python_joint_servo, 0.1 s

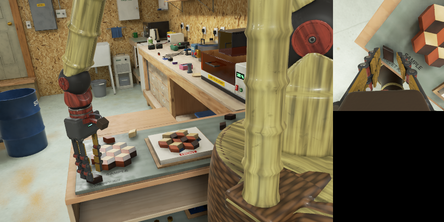R joints -29 29 38 86 0 27 3, 521 272 57, 0 0 -100, 44 -90 0, 38. Torso joints 389. Base. Camera -220 449 499, 80 -49 -35, -55 -83 -7
arm.servo_j([-0.505, 0.500, 0.661, 1.507, 0.002, 0.465, 0.044])
arm.gripper.move(0.038)
torso.move(0.389)
base.move(0.000, 0.000, 0.000)

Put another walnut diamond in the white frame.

arm.servo_j([-0.506, 0.511, 0.666, 1.503, 0.001, 0.456, 0.047])
arm.gripper.move(0.017)
